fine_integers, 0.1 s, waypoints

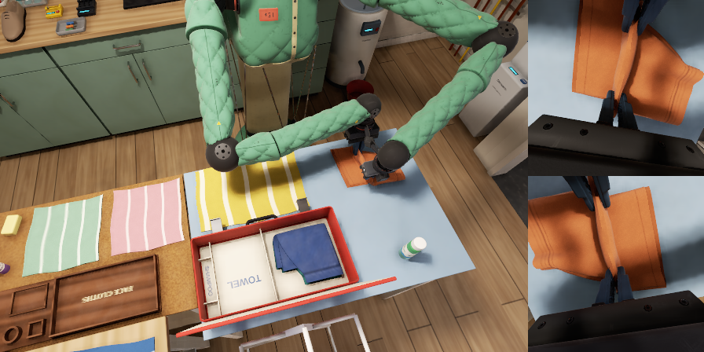R 563 210 856, 21 0 -98, 0 -100 0, 7. L 676 210 857, -20 0 -98, 0 100 0, 9. Base. Camera 1119 -261 1836, -48 9 -87, 23 97 -3
56346,20968,85557,31234,47,3321,738,67643,20997,85690,-11,-29353,-34,857,0,0,0

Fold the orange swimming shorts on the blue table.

56327,20985,84694,31273,44,3214,599,67680,21048,84846,127,-29362,-53,558,-12,13,-1
